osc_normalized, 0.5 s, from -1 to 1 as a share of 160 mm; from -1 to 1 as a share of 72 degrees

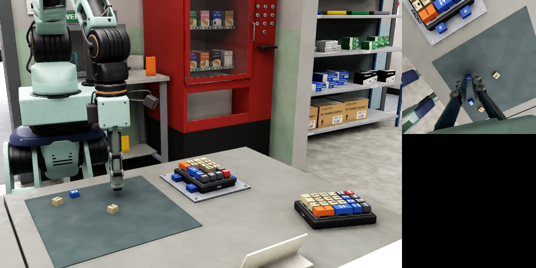R 507 73 42, 0 0 -100, 99 -11 0, 15. Camera 1341 -91 385, -88 38 -28, 40 92 0

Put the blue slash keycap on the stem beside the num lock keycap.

[0.047, 0.280, 0.191, 0.002, -0.002, -0.471, 0.84]
